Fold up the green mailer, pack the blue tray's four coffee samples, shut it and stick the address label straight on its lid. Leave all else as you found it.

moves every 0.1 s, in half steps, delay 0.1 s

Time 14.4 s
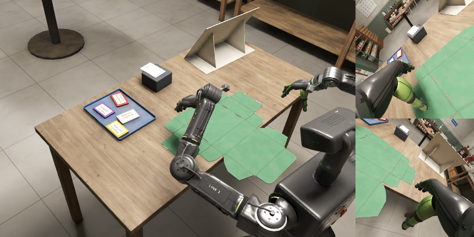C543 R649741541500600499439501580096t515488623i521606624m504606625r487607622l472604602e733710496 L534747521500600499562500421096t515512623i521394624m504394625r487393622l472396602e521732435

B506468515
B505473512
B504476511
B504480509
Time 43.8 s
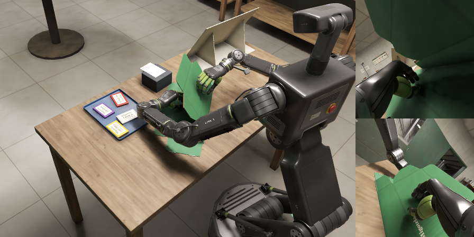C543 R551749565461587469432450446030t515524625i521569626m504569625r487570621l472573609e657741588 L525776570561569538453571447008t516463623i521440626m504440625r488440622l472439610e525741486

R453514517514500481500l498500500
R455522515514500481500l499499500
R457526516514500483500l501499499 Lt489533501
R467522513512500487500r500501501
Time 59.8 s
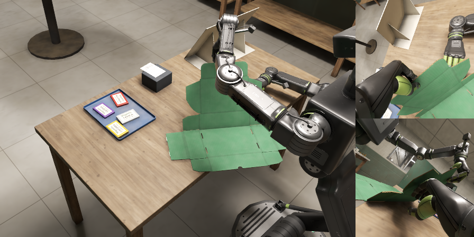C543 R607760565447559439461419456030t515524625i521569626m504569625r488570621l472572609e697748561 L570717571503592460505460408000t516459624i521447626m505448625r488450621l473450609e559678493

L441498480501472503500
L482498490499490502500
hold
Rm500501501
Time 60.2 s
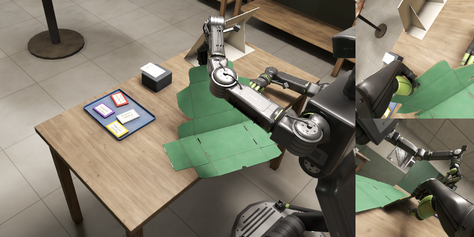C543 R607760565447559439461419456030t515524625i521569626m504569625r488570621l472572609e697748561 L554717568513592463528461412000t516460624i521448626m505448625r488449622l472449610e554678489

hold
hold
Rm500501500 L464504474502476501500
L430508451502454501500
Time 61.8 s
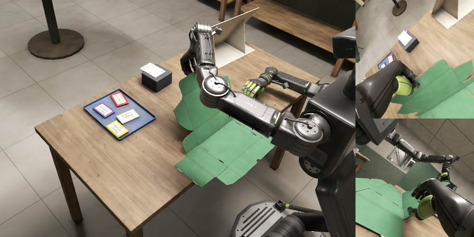C543 R607760565447559439461419455030t515524625i521569626m504570626r488570621l472572609e697748562 L537719555525592471560461430000t516460624i521448626m504448625r488449622l472449609e545678476

hold
hold
L501498496500500500500t501480492i499513495m500501499r500502499l501501499
Lt500501500i500501500m501500500r500501500l501500500
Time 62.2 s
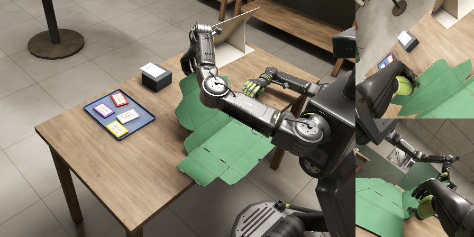C543 R607760565447559439461419455030t515524625i521569626m504570626r488570621l472572609e697748562 L537719555525592471560461430000t516460624i521448626m503448625r488449621l472450609e545678476

Lt500502500i500498500m500498500r500498500l500498500
Lt500504500i500494501m500496500r500495500l500496500
Lt500508499i500489499m499490500r499485502l498487500
Lt500521498i500477498m500481500r500477501l500479501
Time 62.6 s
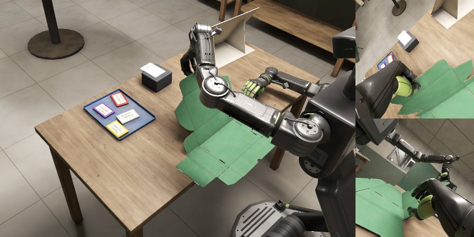C543 R607760565447559439461419456030t515524625i521569626m504570626r488570621l472572609e697748562 L537719555525592471560461430004t516464625i521446627m504444625r488446622l472447609e545678476

Lt499518499i500481498m500483500r500483499l500481501
Lt499510500i500488499l501488500
Li500498500l501494499
Lr500499500
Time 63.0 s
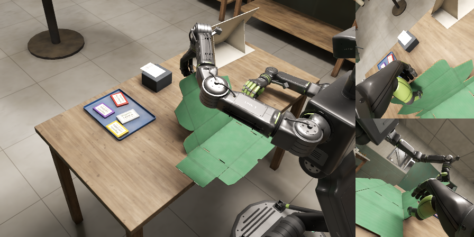C543 R607760565447559439461419456030t515524625i521569626m504570626r488570621l472572609e697748562 L537719555525592470560461430041t515482624i521425625m503427625r488426622l472426610e545678476

hold
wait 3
L500488500
L497470503
L494456505
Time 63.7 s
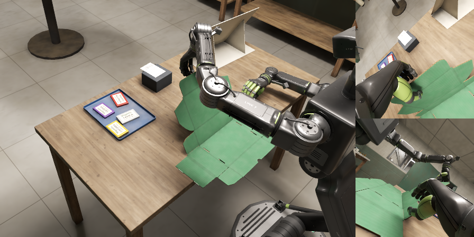C543 R607760565447559439461419455030t515524625i521569626m504570626r488570621l472572609e697748562 L537718555525592470560461430040t515481624i521426625m503426625r488425622l473423609e545678476

L494452506
L494462505
hold
L501494496
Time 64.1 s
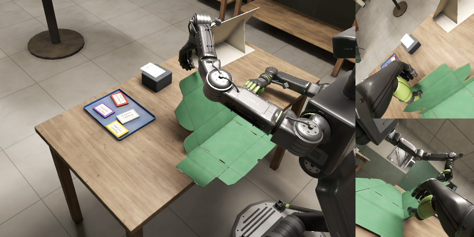C543 R607760565447559439461419455030t515524625i521569626m504570626r488570621l472572609e697748562 L536709557525592471560461430040t515481624i521426625m503426625r488425622l473423609e548673479

L501498496
hold
L501488496
L501470496
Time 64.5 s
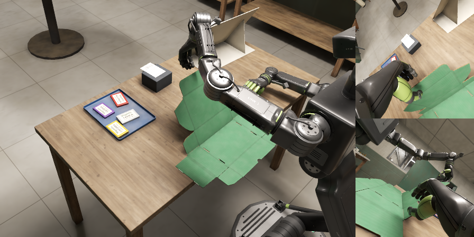C543 R607760565447559439461419456030t515524625i521569626m504570626r488570621l472572609e697748562 L535709557525592471560461430040t515481624i521426625m503426625r488425622l473423609e548673479

L507462485
L515470467
L521480448
L524486436e468496442
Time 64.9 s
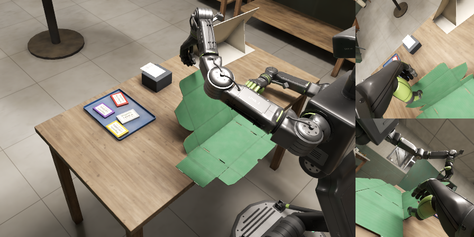C543 R607760565447559439461419456030t515524625i521569626m504570626r488570621l472572609e697748562 L537703554525592470560461430040t515481624i521426625m503426625r488425622l473423609e547671477

L521492446
L511496472
hold
L502500501
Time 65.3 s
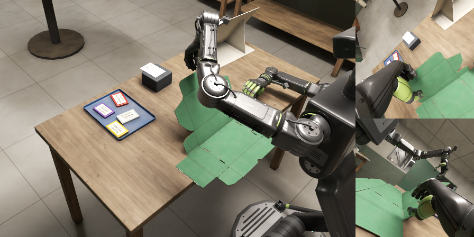C543 R607760565447559439461419455030t515524625i521569626m504570626r488570621l472572609e697748562 L541701544525592471560462430040t515481624i521426625m503426625r488425622l473423609e542670467

hold
B497502501
B489510503
B477520505
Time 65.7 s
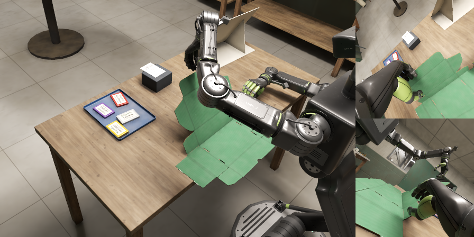C543 R607760565447559439461419456030t515524625i521569626m504570626r488570621l472572609e697748561 L541701544525592470560461430040t515481624i521426625m503426625r488425622l473423609e542670467

B466528507
B460533509
B457536510
B459535509
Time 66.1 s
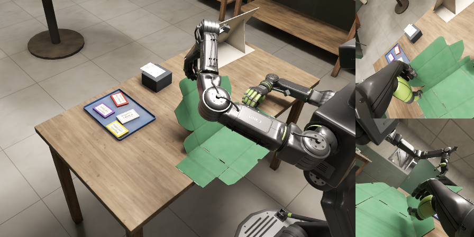C543 R605760546448559438462419455030t515524625i521569626m504570626r488570621l472572609e696748545 L539701524526592471561461431040t515481624i521426625m503426625r488425622l473423609e542670446

B465530508
B474522506
B486511504
hold
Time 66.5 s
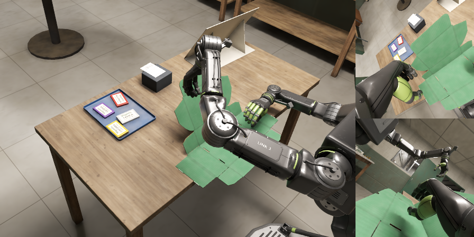C543 R603759525450559437463419454030t515524625i521569626m504570626r488570621l472572609e693748526 L538701501527592472563461432040t515481624i521426625m503426625r488425622l473423609e543670425

hold
hold
hold
hold
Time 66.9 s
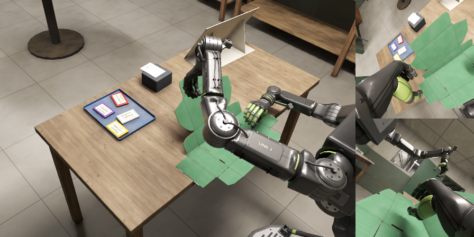C543 R603760524450559437463419454030t515524625i521569626m504570626r488570621l472572609e693748525 L538702501527592471563461433040t515481624i521426625m503426625r488425622l473423609e543670424

hold
hold
hold
hold
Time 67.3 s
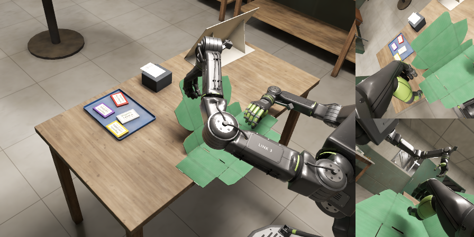C543 R603760523450559437464419454030t515524625i521569626m504570626r488570621l472572609e693748524 L538701499527592472563461433040t515481624i521426625m503426625r488425622l473423609e543670423

hold
R490486497516506484500 L488536484508504507500t500512500i500487500m501487500r500487500l500488500
R478474497531510468500 L474576471515508511500t500515500i500485500m501485500r500485500l500485500
R474470496537512461500 L467592465519508512500
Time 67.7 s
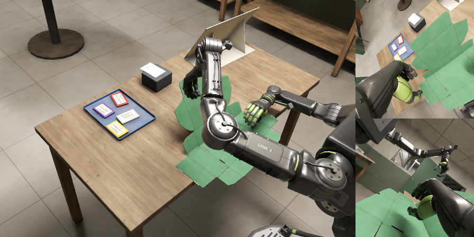C543 R602759524452564440459423451030t515524625i521569626m504570626r488570621l472572609e694747525 L537704499524593474563464431046t515484624i521423625m504423625r488422622l472420609e542672420

R472472495537514461500 L468590467519508512500
R473472498537514461500 L468592467519508514500e483552428
R473472498537512461500 L470592470519510514500e489546427
R474474496537512463500 L470592470519510514500
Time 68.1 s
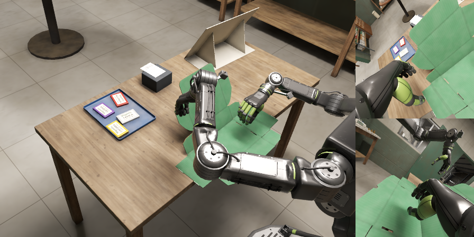C543 R597755524470589465435455439030t515524625i521569626m504570626r488570621l472572609e693737534 L529725492514598485561480423070t515496624i521411625m504411625r488411622l472408608e536685404

R475478494537514463500 L470592470519508514500
R477486495537514461500 L468594467519508514500
R481494494537512463500 L468592469519508512500
R484512497525508474500 L470592470519508512500
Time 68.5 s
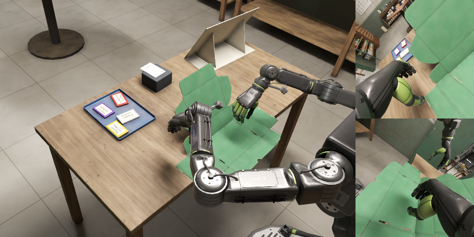C543 R592752524496600494421493439030t515524625i521569626m504570626r488570621l472572609e682725540 L522746486502600498556497417070t515496624i521411625m504411625r488411622l472408608e536695389

R485532500512504487500 L474590475519508514500
R494556500505502497500 L494580494513506511500
R500572500 L515570513508502507500e504534514
R506576502500500500500 L532556531
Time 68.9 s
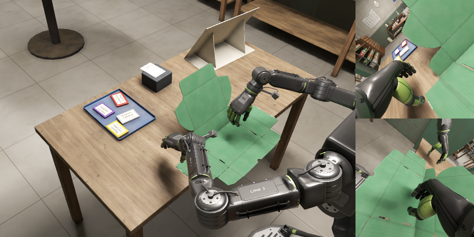C543 R589758524509599506419511442030t515524625i521569626m504570626r488570621l472572609e675724539 L517766482494599510551512415070t515496624i521411625m504411625r488411622l472408608e538704381

R504566499 L542544540
R503548499 L546522542500500500500
R503530499 L545504537
R503514499 L533502523
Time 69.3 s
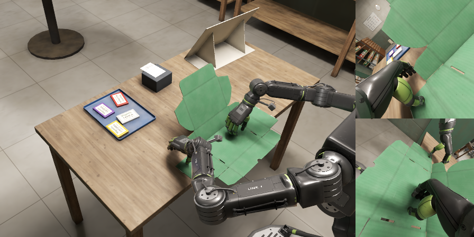C543 R589773525509599506419511442030t515524625i521569626m504570626r488570621l472572609e677730536 L524775490493599512550514415071t513497624i521411625m504411625r488411622l472408608e539711388

Ri500502500 Lt503499500
Lt504499501
hold
Ri500503501 L504500499t505498501
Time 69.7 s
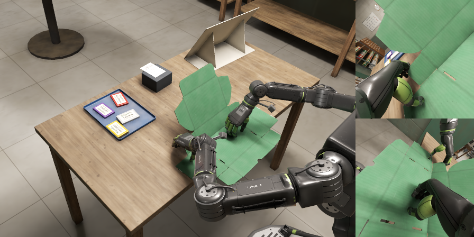C543 R589774524508600506419510442029t515524625i521567625m504569625r488570621l472572609e677731536 L528775493493599512550514415071t513497624i521411625m504411625r488411622l472408608e539712391

Ri500504501 L517488486500498500500
L531476474500496500500
Ri500505501 L539470468502492501500t500500499
L543472470500490500500t498501500
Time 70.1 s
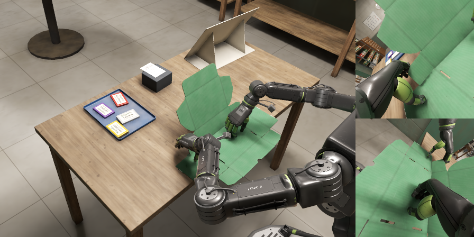C543 R589774524508600506419510442029t515524625i521567625m504569625r488570621l472572609e677731536 L532772490493599512552514416069t517495625i521410625m504411625r488411622l472408608e539711388

Ri500506502 L547474477500488500500t498501500e500494494
L550476488499488502500
L552478500499486502500
Ri500507501 L554480509498486499500i501501501
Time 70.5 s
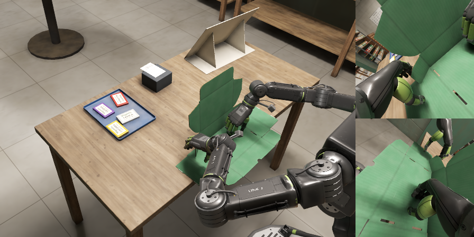C543 R589774524508600506419510442030t515524625i521567625m504570625r488570621l472572609e677730536 L542767485491599512560515421070t515496625i520410625m504411625r488411622l472408608e539711386

L553482519498486499500
L550486526500486500500
Ri501508501 L546492535500488500500
L539496542500488500500
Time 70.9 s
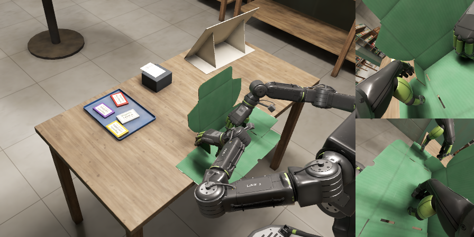C543 R589774524508600506419510442030t515524625i521568625m504570625r488570621l472572609e677730536 L553764490490599511568514428070t515496625i521411626m504411625r488411622l472408608e540714395

Rm500499500 L532500546498488499500e513512573
L526504550498488499500e515510572
Ri500508502 L517510552500490500500i501500499e519512565
L509516551500492500500
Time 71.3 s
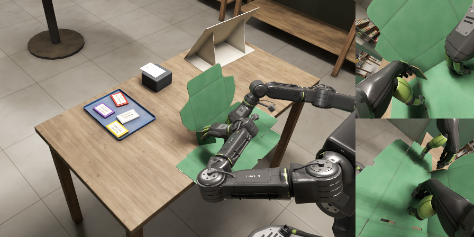C543 R589774525508600506419510442030t515524625i521568625m504569625r488570621l472572609e677731536 L559764500490599509574514435069t515496625i521412626m504411625r488411622l472408608e542718410

L499522550
Ri500508501 L493522544
L494514525i500499500
hold
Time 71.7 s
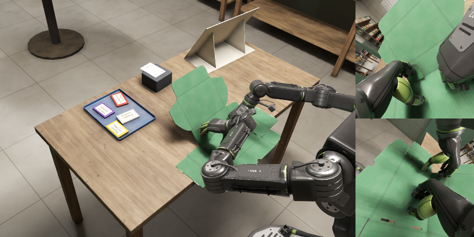C543 R589774525508600506419510442030t515524625i521569625m504569625r488570621l472572609e677730536 L559769509490599508576513437069t515496625i522412625m504411625r488411622l472408608e547721420

Ri500509501
Li500499500
Li500498500
hold
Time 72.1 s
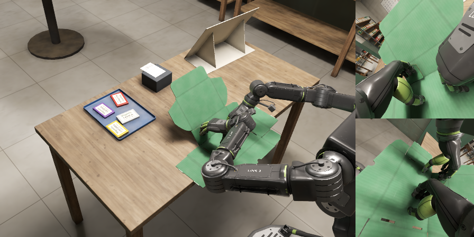C543 R589774525508600506419510442030t515524625i521569625m504569625r488570621l472572609e677730536 L559769511489599509576514437069t515496625i521411625m504411625r488411622l472408608e547721421

Rm500501500 L498498499
L497498501
hold
hold
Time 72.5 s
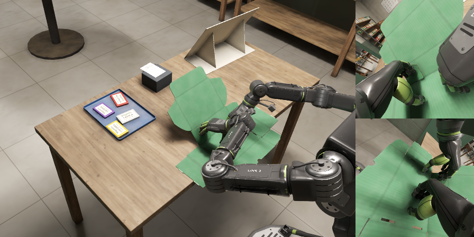C543 R589774525508600506419510442030t515524625i521569625m504569625r488570621l472572609e677730536 L558769511489599509576514437070t515496625i521411625m504411625r488411622l472408608e547721421

Ri500509502
hold
L506486494t500489500i500513501m500512501r500512500l500514501
L516462484i500513500
Ri499509502 L522446477t500490500i500511500m500512500r500512500l500512500
L525444474t500490500i500506500r500505500l500503500e490476499
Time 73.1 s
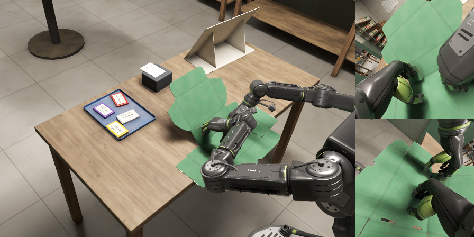C543 R589774525508600505419510442030t515524625i521569625m504570625r488570621l472572609e677730536 L560766509490599509576514437053t515488625i521420626m504420626r488420622l472420610e546720421

L526458470507508504500t500498500i500505500m500505500r500505500l500503500
L525478466517524514500t500497500
L527498462526536519500t500497499i500503499
Ri500510501 L528508458531542520500t501485497i500508498m500504498
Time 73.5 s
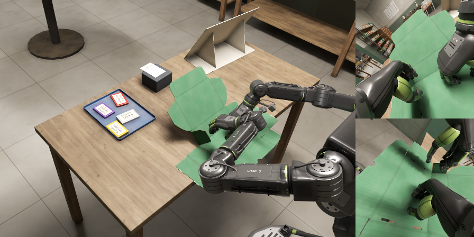C543 R589773525508600505419509442030t515524625i521569626m504570625r488570621l472572609e677730536 L564757505487598514573519434040t515482625i521427626m504426626r488426622l472425609e544717416

L530512457533544521500t500495499i500503499m500502499
L532514460533544521500t499502501i500498501m499500500e496510405
L537518457531542520500
Ri501510501 L545522451533536517500m500499501
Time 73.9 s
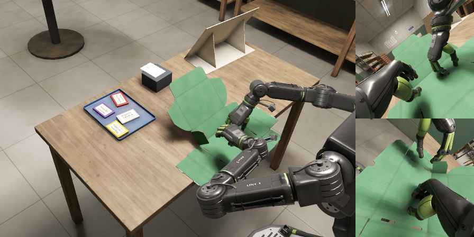C543 R589774524508600505419510442030t515524625i521568626m504570625r488570621l472572609e677730536 L571759496481588544540548422029t516474624i521431625m504429625r488427622l472426609e542720396

L556528442532530512500
Ri501510501 L567534433531524510500e532534426
L575538429531520508500e534534439
L577540430532518506500e535534450
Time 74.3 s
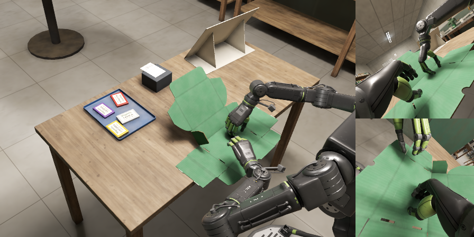C543 R589774525508600506419510442030t515524625i521569625m504570625r488570621l472572609e677731536 L583764484485573567516568429034t515478625i521429626m504428626r488427622l472426609e547726378

Ri500510501 L565546441526514504500e532534470
L544552461518504502500
Ri500510501 L519552485510496501500
L499548504504492501500
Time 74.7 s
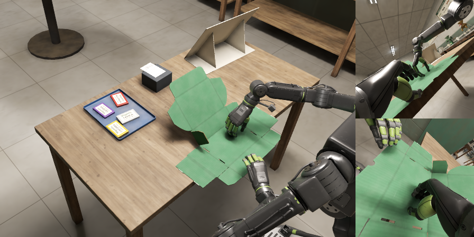C543 R589774525508600506419510442031t515524625i521569625m504570625r488570621l472572609e677730536 L597773472489559580508581442034t515478625i521429626m504428626r488427622l472426609e554734371

L481534519500492500500
L467514532
L470500528500498500500
Rm500499500 L485498514
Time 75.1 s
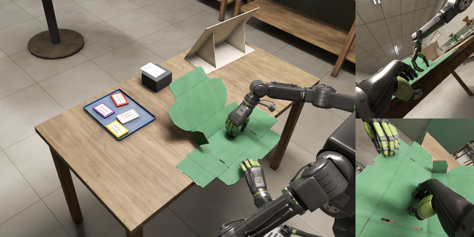C543 R589774525508600506419510442031t515524625i521569625m504570625r488570621l472572609e677730536 L594781476486557581510582444034t515478625i521429626m504428626r488427622l472426609e556738374

hold
Ri500510502 L500498500
hold
L500486500498500499500
L497466503496500499500
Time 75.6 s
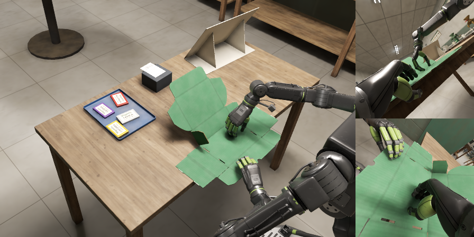C543 R589774525508600506419510442030t515524625i521569625m504569625r488570621l472572609e677730536 L592781478485557581510582444034t515478625i521429626m504428626r488427622l472426609e555738375

Rm500501500 L496452507494500500500e482476497
L496448507488500498500
L493446510486500498500
L491446516486500498500t500496499
